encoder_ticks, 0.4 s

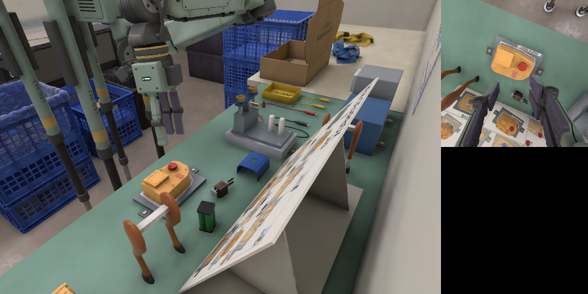R joints -25 108 67 132 72 89 59, 478 -268 153, 14 -15 -98, -15 97 -17, 50. Torso joints 609. Base. Camera 780 -671 461, -33 74 -58, 92 39 -3
1765,3279,2812,3547,2868,3059,2725,50,609,0,0,2048

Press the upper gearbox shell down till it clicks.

1741,3295,2770,3564,2860,3053,2658,50,609,0,0,2048
